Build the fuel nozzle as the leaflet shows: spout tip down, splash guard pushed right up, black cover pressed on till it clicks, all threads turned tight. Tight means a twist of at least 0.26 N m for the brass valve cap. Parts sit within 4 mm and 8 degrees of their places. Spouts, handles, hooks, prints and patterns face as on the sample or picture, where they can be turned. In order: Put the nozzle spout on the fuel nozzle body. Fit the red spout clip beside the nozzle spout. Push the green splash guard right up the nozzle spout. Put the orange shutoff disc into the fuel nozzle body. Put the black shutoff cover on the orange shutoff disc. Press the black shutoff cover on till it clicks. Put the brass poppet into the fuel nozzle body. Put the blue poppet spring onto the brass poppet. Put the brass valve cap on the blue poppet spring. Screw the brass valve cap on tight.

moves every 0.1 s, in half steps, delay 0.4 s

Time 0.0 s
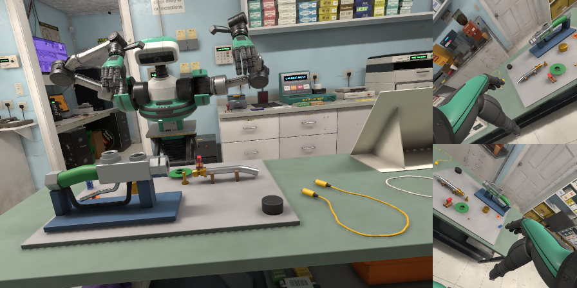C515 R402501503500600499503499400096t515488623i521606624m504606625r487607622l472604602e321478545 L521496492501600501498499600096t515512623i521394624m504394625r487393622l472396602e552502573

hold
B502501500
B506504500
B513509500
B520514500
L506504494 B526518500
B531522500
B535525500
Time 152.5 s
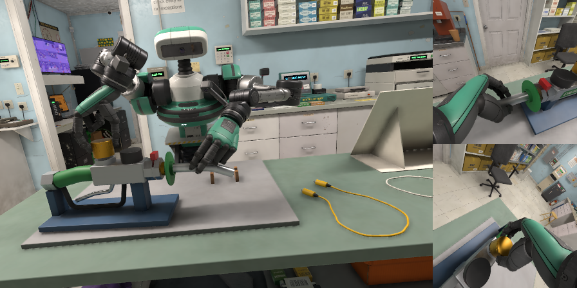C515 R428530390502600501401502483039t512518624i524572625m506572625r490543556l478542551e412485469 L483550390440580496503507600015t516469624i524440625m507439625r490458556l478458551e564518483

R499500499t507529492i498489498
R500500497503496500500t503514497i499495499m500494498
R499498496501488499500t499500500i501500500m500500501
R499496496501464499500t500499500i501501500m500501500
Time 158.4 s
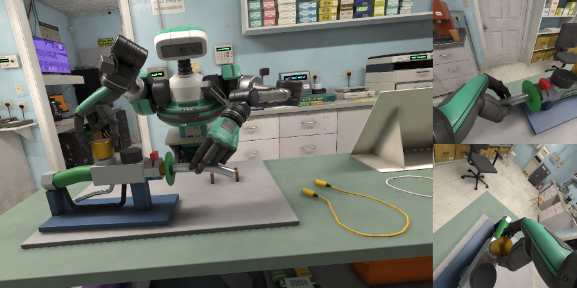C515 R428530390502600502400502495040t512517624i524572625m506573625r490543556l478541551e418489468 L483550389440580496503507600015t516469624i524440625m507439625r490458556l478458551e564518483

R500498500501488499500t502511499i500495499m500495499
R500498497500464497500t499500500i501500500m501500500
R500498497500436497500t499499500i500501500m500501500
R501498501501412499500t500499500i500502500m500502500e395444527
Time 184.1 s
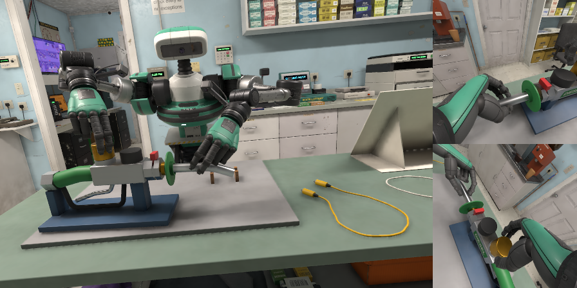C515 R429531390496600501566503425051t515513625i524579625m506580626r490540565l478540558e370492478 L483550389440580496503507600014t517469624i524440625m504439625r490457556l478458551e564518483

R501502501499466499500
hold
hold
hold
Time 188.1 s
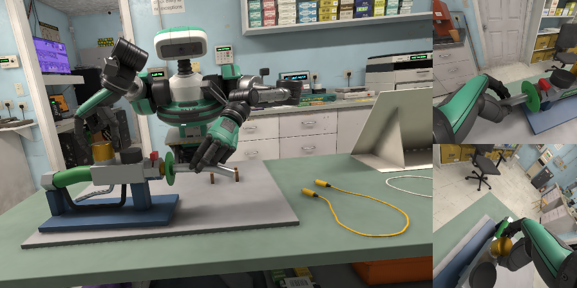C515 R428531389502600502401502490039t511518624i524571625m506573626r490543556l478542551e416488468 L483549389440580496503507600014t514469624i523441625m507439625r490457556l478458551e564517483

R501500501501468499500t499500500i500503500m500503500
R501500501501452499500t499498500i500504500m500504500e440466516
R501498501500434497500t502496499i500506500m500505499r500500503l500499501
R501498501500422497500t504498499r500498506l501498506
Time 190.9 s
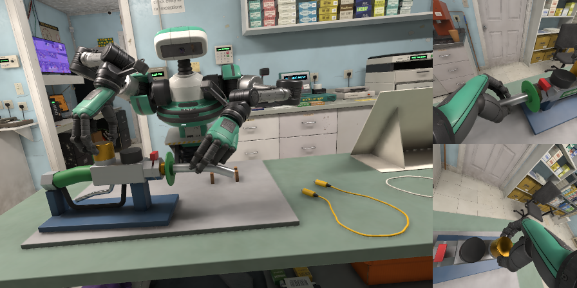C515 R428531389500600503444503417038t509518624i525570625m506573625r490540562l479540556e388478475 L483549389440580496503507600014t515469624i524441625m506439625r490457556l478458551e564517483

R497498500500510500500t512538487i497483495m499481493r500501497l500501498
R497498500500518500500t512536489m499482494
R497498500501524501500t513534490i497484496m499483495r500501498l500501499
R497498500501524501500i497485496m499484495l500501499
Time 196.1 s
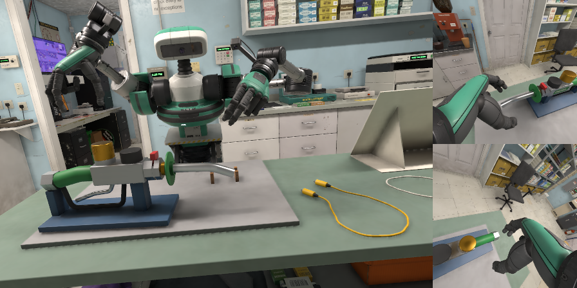C515 R415506401501600503421503438070t515504624i524589626m506589626r490541566l479539559e383467484 L505524403440580497504507600070t515496624i524411625m506411625r490460566l478461560e579510498

done
